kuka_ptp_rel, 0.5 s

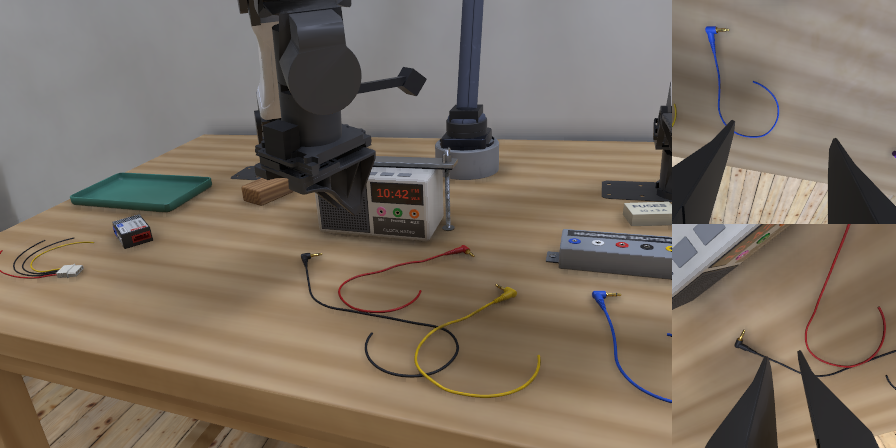R joints 34 39 61 87 91 56, 359 -56 87, -8 -8 -99, 36 93 -11, 22. L joints 1 23 76 79 91 3, 399 295 126, 4 1 -100, -4 100 1, 75. Camera 895 183 318, -83 -40 -40, -39 92 -10

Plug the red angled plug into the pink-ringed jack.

R: PTP_REL {A1 10.62, A2 9.81, A3 -7.57, A4 3.06, A5 -1.60, A6 30.68}
